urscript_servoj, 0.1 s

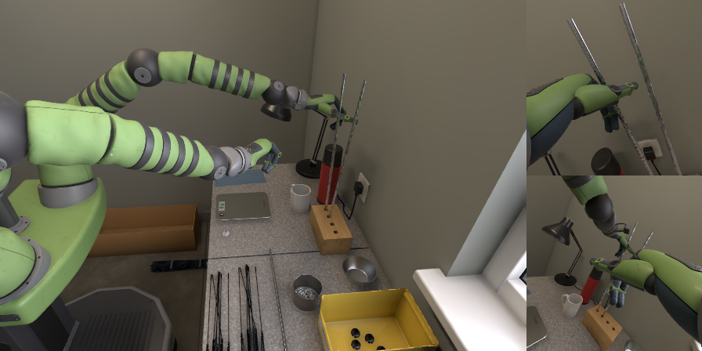R joints 6 35 25 106 -27 -17 -7, 725 16 347, 40 42 -81, 68 46 57, 0, tips 81 80 118, 17 27 119, 5 28 119. L joints -25 56 -38 59 61 0 -39, 974 171 393, 58 -10 -81, -81 -17 -56, 0, tips 81 -81 117, 18 -27 120, 5 -28 119. Torso joints 497. Camera 624 -713 811, 9 83 -55, 99 -10 1
servoj([0.0971, 0.6125, 0.4393, 1.8487, -0.4668, -0.2941, -0.1156]) # right
rq_move(255) # right
set_thumb([0.081, 0.080, 0.118]) # right
set_index([0.017, 0.027, 0.119]) # right
set_middle([0.005, 0.028, 0.119]) # right
servoj([-0.4334, 0.9856, -0.6572, 1.0260, 1.0712, 0.0066, -0.6884]) # left
rq_move(255) # left
set_thumb([0.081, -0.081, 0.117]) # left
set_index([0.018, -0.027, 0.120]) # left
set_middle([0.005, -0.028, 0.119]) # left
set_torso([0.497])

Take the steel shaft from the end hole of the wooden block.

set_index([0.018, 0.027, 0.119]) # right
set_middle([0.005, 0.028, 0.118]) # right
servoj([-0.4378, 0.9905, -0.6668, 1.0218, 1.0753, 0.0084, -0.6835]) # left
set_thumb([0.082, -0.080, 0.118]) # left
set_middle([0.005, -0.028, 0.118]) # left
